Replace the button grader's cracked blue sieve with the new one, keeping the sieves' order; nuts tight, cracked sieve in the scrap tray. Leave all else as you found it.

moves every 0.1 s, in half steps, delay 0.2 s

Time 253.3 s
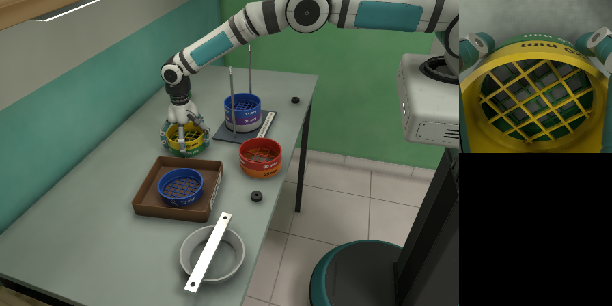C538 R459662475500600500406500535125t500428647i567478647m541557647r459556647l434478647e549555454

hold
Ri457514493m475465493
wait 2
R503482500
R507466498
R517454491
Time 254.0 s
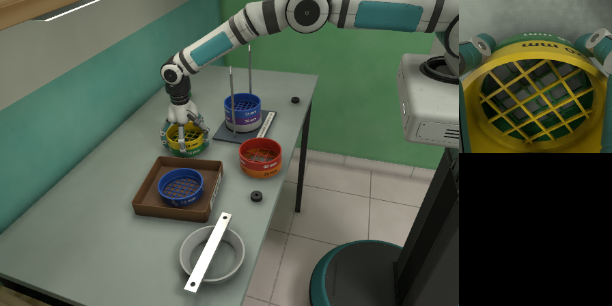C538 R459662475500600500406500535122t500430647i566478647m540555647r459554647l435478647e549555454

R532454480
R551456465
R569460455
R577460449
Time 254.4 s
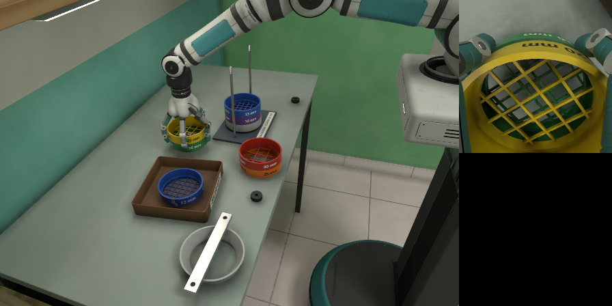C538 R464653472500600501406500535122t500430647i566478647m540555647r459554647l435478647e553538451

R580460446i457513493
R577466449
R573472456
R571478467
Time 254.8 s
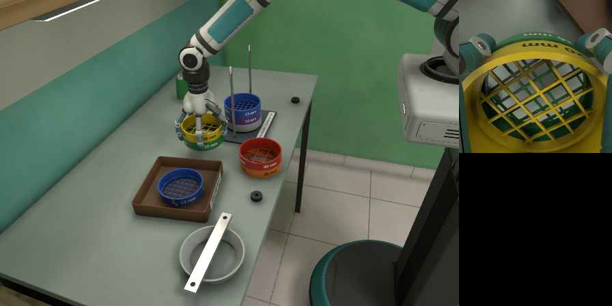C538 R478645462499600501406499535122t500430647i566478647m540555647r459554647l435478647e559521447

R574482478499500499500
R587482491
R599480499i456512493m476464493l542514493
R602480504
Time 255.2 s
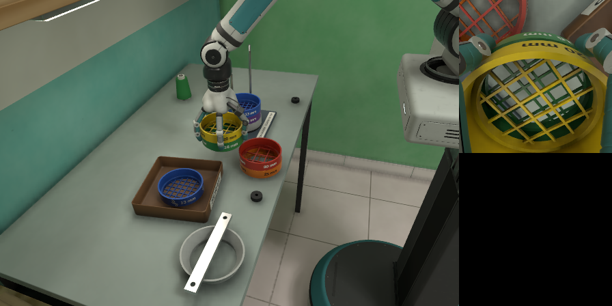C538 R496640453499600500406499534121t500430647i566478647m540555647r460554647l435478647e571505442

R598482509
R585482523
R567482540
R551482563
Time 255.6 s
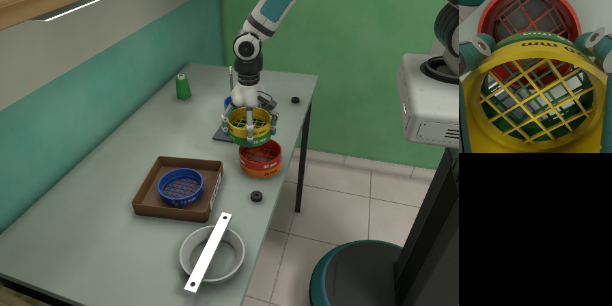C538 R515637454499600500406499534121t500430647i566478647m541554647r460554647l435478647e580496442

R542484582
R538486595
R535490598
R529492592
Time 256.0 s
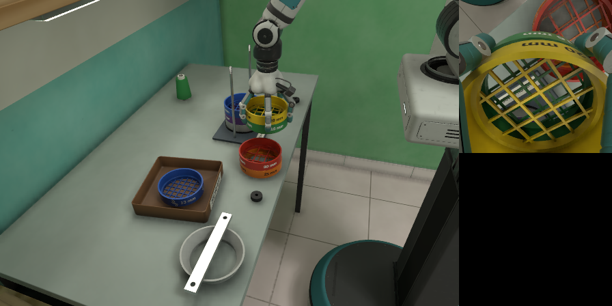C538 R526634466500600500406500534121t500429647i566478647m541554647r460554647l435478647e588491447

R521496584
R500498571
R474498558
R444498546
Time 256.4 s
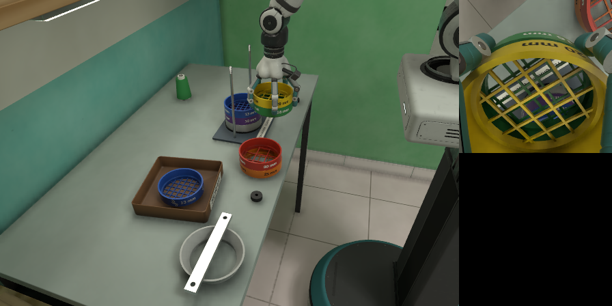C538 R533632486500600500406500534121t500429647i566478647m541554647r460554647l435478647e591492456

R424500542
R417502538
R422502535
R443502527
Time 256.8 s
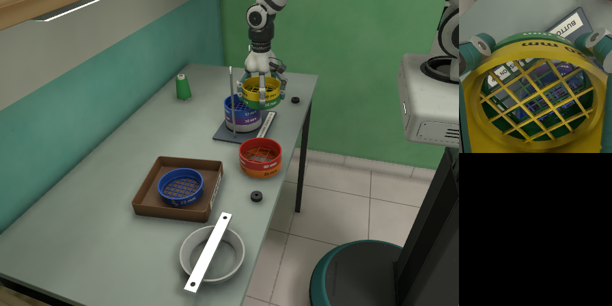C538 R522633497500600500406500534121t500429647i566478647m541554647r460554647l435478647e585498462

R465502517
R485500508
hold
hold
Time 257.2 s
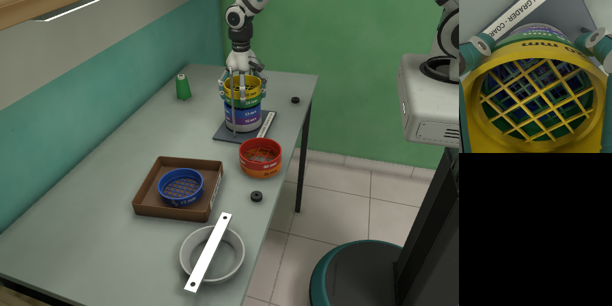C538 R508634503500600500406501535121t500429647i566478647m541554647r460554647l435478647e577506465

hold
R501504501
R501510501
R503514500
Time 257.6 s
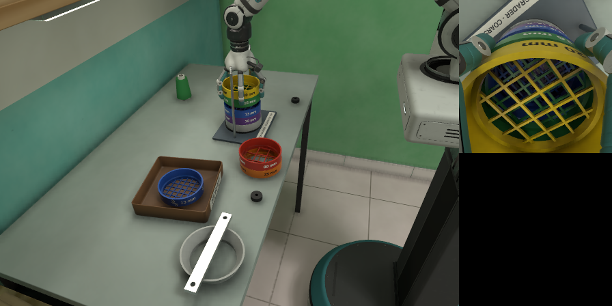C538 R508634504500600500406500535121t500429647i566478647m541554647r460554647l435478647e577507465

R504512498t500526498l542513493
R506508500
R507504498
R506502500
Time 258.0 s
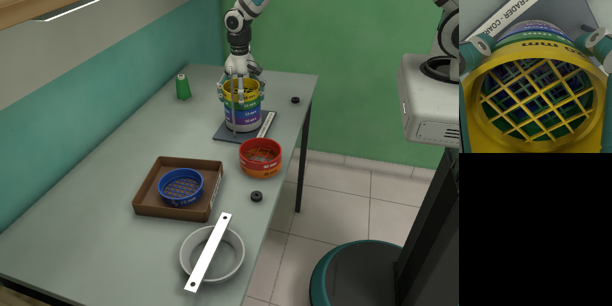C538 R508637504500600500406500535121t500429647i566478647m541554647r460554647l435478647e576508466

hold
hold
Rt500514500i477506499m488481499r513483499l522507499
Rt500501500i500500501m500500501r500500501l500500501
Rt500499500i501500500m500501500r500501500l499500500
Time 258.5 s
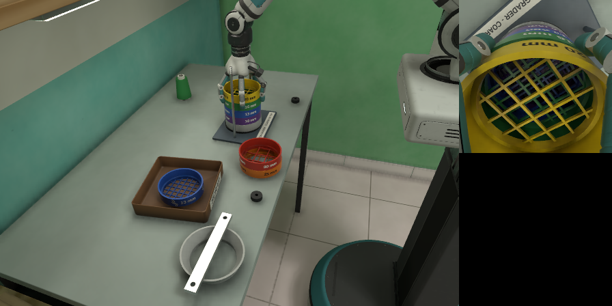C538 R508638504500600500406500535122t500429647i567477647m541554647r460554647l435477647e576508466

hold
Rt500499500m500500499r500500499
Ri500499500m501500500r499500500l499500500
Rt500495500i504498500m502503500r497504500l496499500
Rt500493500i508498500m505507500r494508500l491498500
Rt500492500i511497500m505509500r494509500l489497500
Ri506499500l493499500
hold
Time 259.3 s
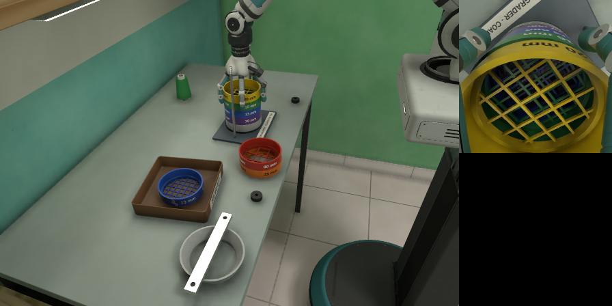C538 R508638504500600500406500535139t500421647i574475647m546561647r454562647l427475647e576508466

Ri499501500
hold
hold
hold
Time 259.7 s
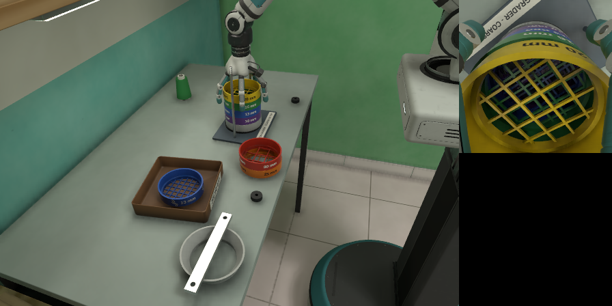C538 R508638504500600500406500535148t500417647i578474647m548566647r451566647l422475647e576508466

hold
R503482500t500497500i504499500m502503500r498503500l497499500
R503464500r498504500l496499500
R503444500i503499500
R506436500t500499500
R513442495
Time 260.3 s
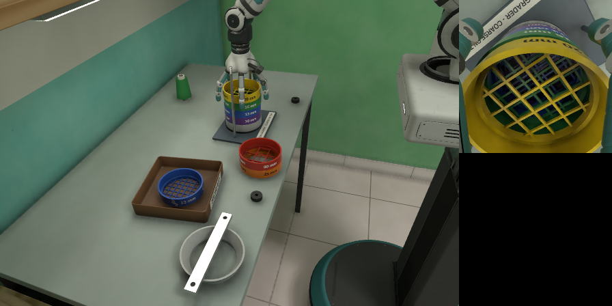C538 R508634504500600500406500535154t500415647i581474647m550569647r450569647l419474647e577506465

R525458490
R546476485
R564490480
R575498471
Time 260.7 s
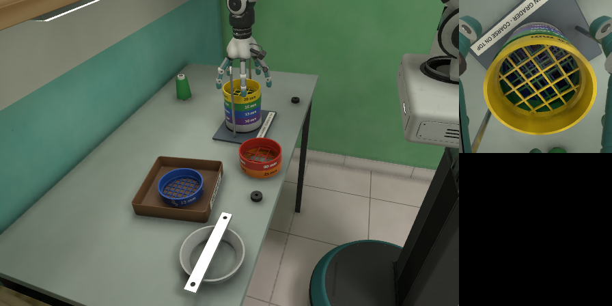C538 R512622502500600500406500534156t500414647i582473647m550569647r449570647l418474647e585498461

R576500464
R559502456
R535502448
R508502432
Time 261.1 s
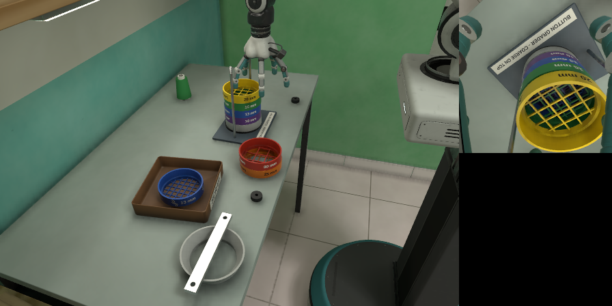C538 R527622495500600500406499535156t500414647i582473647m550569647r449570647l418474647e594490456

R491502415
R483504406
R482506405
R481520412
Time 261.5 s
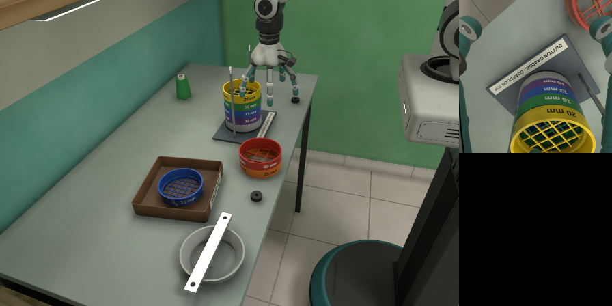C538 R528622481500600500406500535156t500414647i582473647m550569647r449570647l418474647e595488451

R482538421
R484558431
R487572437
R489574444
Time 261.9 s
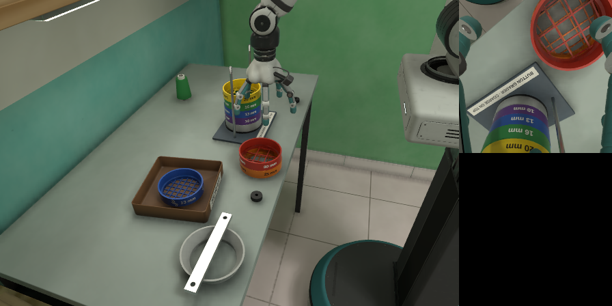C538 R523627462500600501406500535156t500414647i582473647m550569647r449570647l418474647e590490444

R491564451
R496546463
R498530476
R498514490
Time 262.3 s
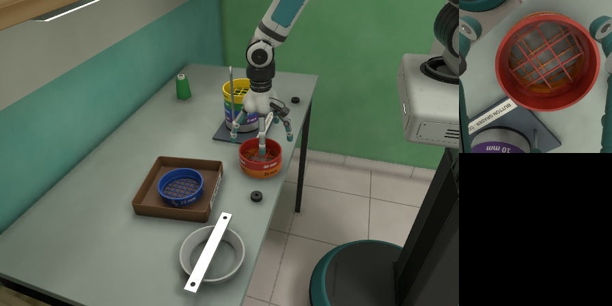C538 R520644448501600501406500535156t500414647i582473647m550569647r449570647l418474647e577498440

hold
hold
hold
R504514501t500501500i499500500m499499500r500499500l501500500
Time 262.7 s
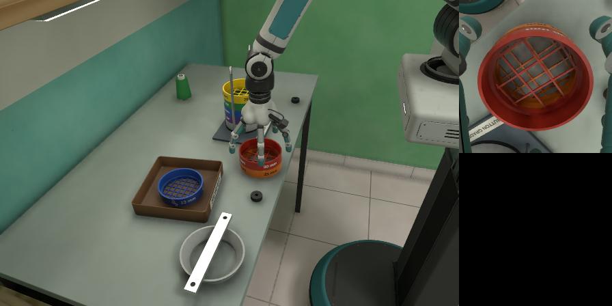C538 R519647446500600500406500535156t500414647i582473647m550569647r449570647l418474647e576500440

R503532500t500506501i492503502m495493502r505493502l508502502
R501546501t500502500i499500500m499499500r501499500l501500500
R501550501t500503500i495501501m497496501r503496501l504501501
R503546503t500498499i502499499m502503499r499502499l498499499
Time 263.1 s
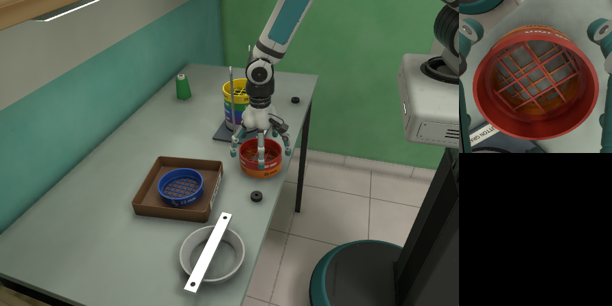C538 R519652446500600500406500535148t500417647i578475647m548566648r452567648l422475648e573502440

R504534501
R504518501
hold
hold
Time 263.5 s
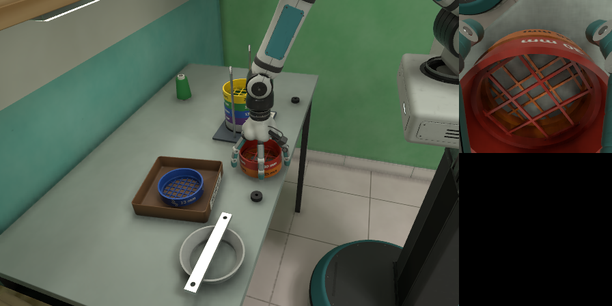C538 R519662446500600500406500535151t500416646i579474647m549568647r451568647l420474647e567509441

hold
Rt500505500i497501500m498497500r502497500l503501500
Rt500509500i493502500m496495500r504495500l506502500
Rt500511500i491503500m495492500r505492500l509503500
Rt500509500i490503500m494492500r506492500l509503500
Rt500506500i490504500m494491500r506491500l510503500
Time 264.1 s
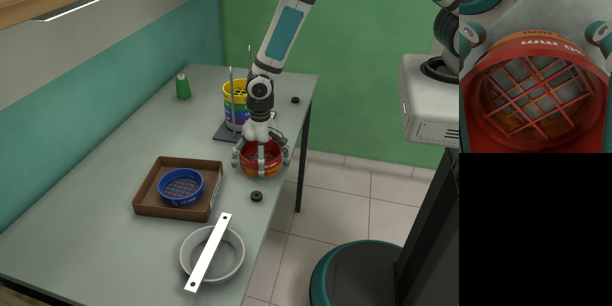C538 R519662446500600500406500535144t500421646i576475647m547565647r453565647l423475647e567509441

Rt500505500i491503500m494492500r506492500l510503500
Rt500492500i501500500m500501500r499501500l504501500
Rt500505502i485505501m491488501r509488501l513505501
Rt500518501i469510498m481474498r519474498l529510498
